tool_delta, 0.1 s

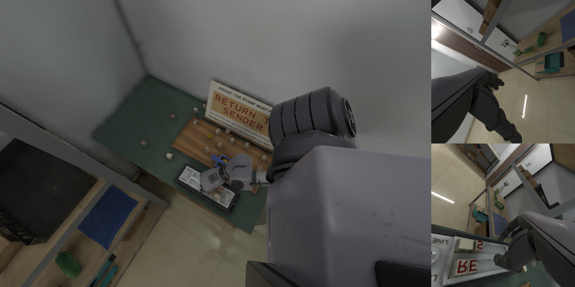R -39 862 182, -25 96 15, -86 -15 -49, 14, tips 15 25 123, 22 65 125, 5 44 64, -12 42 57, -28 40 51. L -149 819 -324, -3 94 -34, 96 12 26, 96, tips 15 12 123, 26 -105 124, 5 -106 125, -16 -106 122, -40 -102 103. Base. Head -83 66. Camera 1751, 0 91 41, 100 0 0

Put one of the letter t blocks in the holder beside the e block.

R450509500510499532501t500500500i500502501m500499507r500499505l501498506 L500500500t500500500r500500500 B500500500
